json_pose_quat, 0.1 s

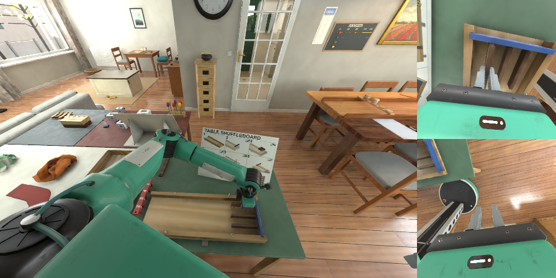R 384 -358 340, 0 1 -100, 40 -92 -1, 24. L 483 20 57, -1 1 -100, -92 -39 0, 9. Base. Head 26 40. Camera 131 35 740, 69 33 -65, 43 -90 0
{"right": {"position": [0.384, -0.358, 0.340], "rotation": [0.003, -0.979, -0.202, -0.002], "gripper": 0.024}, "left": {"position": [0.483, 0.020, 0.057], "rotation": [0.001, -0.834, 0.551, 0.006], "gripper": 0.009}, "base": [0.000, 0.000, 0.000], "head": [0.449, 0.701]}

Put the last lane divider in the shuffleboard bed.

{"left": {"position": [0.483, 0.023, 0.055], "rotation": [0.006, -0.834, 0.551, 0.014], "gripper": 0.000}, "head": [0.447, 0.701]}
